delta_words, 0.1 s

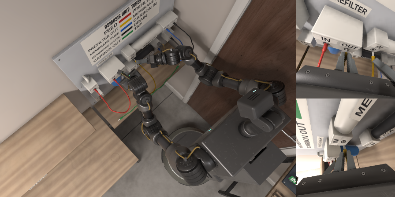R -46 1105 585, -90 43 8, 43 81 40, 9. L -125 1101 498, -39 72 58, 71 -16 68, 9. Base. Camera 2321, 1 95 31, 100 -1 0

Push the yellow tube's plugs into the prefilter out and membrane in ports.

R left 1 down 1 away 1 tipaway 0 close 9 L left 3 away 3 tipaway 1 close 9
